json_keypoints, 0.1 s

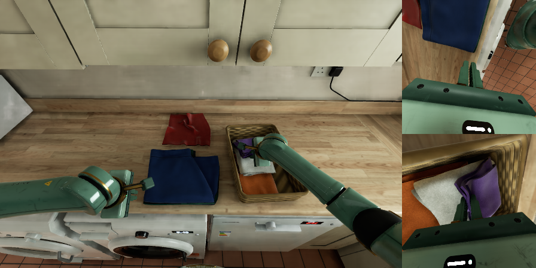R 552 -229 986, 51 2 -86, 86 3 51, 10. L 322 209 1086, 37 0 -93, -93 -1 -37, 5. Base. Head 0 46. Camera 99 0 1583, 70 0 -72, 0 -100 0
{"right": {"points": [489.9, -231.6, 1089.4, 538.8, -229.1, 978.8, 564.2, -228.2, 994.1]}, "left": {"points": [277.3, 208.9, 1197.7, 310.3, 209.0, 1081.6, 333.3, 209.2, 1090.8]}, "base": [0.0, 0.0, 0.000], "head": [0.001, 0.799]}

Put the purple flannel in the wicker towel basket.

{"right": {"points": [487.2, -231.6, 1089.1, 525.1, -229.4, 972.5, 569.0, -227.9, 997.8]}, "left": {"points": [277.2, 208.8, 1197.7, 309.0, 208.9, 1081.2, 334.4, 209.1, 1091.4]}}
